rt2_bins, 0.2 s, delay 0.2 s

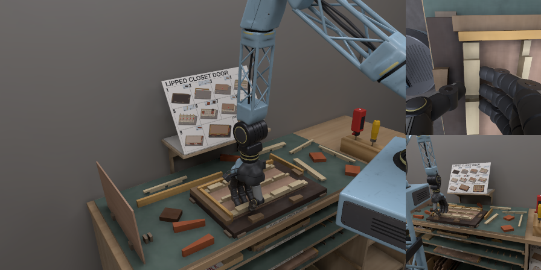R 551 18 926, 5 -4 -100, 95 -32 6, 18, tips 0 -23 176, 30 16 178, 0 18 178, -30 20 178. Base. Camera -25 807 1610, 64 -65 -40, -72 -69 -5

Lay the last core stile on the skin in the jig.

0 128 128 128 128 128 128 246 128 113 133 128 136 130 128 137 130 128 138 131 128 128 128
